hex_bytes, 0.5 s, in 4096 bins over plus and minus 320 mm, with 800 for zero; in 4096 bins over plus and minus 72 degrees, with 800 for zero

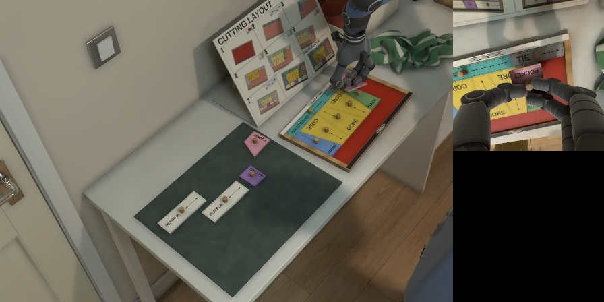R 264 1253 1320, 1 100 3, 83 -3 56, 2, tips 0 -14 159, 15 14 160, -15 7 158. Camera 1313, -7 76 65, 100 9 0

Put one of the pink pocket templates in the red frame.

84294885A8077F680DFFB800800800800800800800800800
